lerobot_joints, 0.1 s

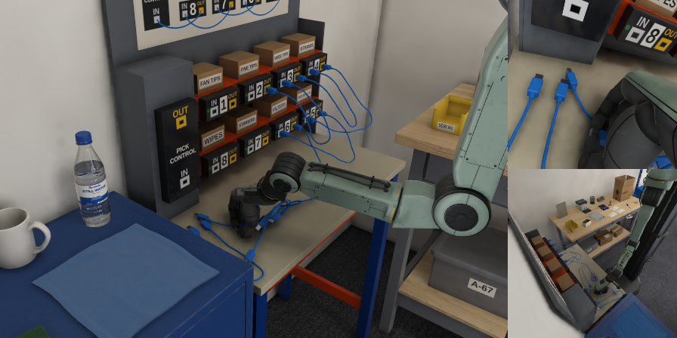R joints -26 -2 98 -22 -63 56, 546 174 -3, 7 19 -98, 93 -37 0, 1, tips 22 40 128, 24 69 129, 8 52 82, -14 49 72. Torso joints 735. Base. Camera -176 830 714, 63 -61 -48, -69 -72 2
{"j1.pos": -25.6, "j2.pos": -2.4, "j3.pos": 98.1, "j4.pos": -21.6, "j5.pos": -63.4, "j6.pos": 55.6, "grip.pos": 1, "thumb_x.pos": 22.1, "thumb_y.pos": 40.4, "thumb_z.pos": 127.9, "index_x.pos": 24.5, "index_y.pos": 69.2, "index_z.pos": 129.4, "middle_x.pos": 8.2, "middle_y.pos": 52.3, "middle_z.pos": 81.5, "ring_x.pos": -13.5, "ring_y.pos": 49.5, "ring_z.pos": 72.4, "t1.pos": 734.9, "forward.pos": 0.0, "left.pos": 0.0, "turn_left.pos": 0.0}

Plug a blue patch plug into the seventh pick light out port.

{"j1.pos": -25.5, "j2.pos": -2.4, "j3.pos": 98.0, "j4.pos": -21.5, "j5.pos": -63.3, "j6.pos": 55.5, "grip.pos": 11, "thumb_x.pos": 22.1, "thumb_y.pos": 33.4, "thumb_z.pos": 128.9, "index_x.pos": 22.5, "index_y.pos": 79.9, "index_z.pos": 130.6, "middle_x.pos": 8.1, "middle_y.pos": 52.0, "middle_z.pos": 88.1, "ring_x.pos": -13.6, "ring_y.pos": 48.6, "ring_z.pos": 78.8, "t1.pos": 734.8, "forward.pos": 0.0, "left.pos": 0.0, "turn_left.pos": 0.0}
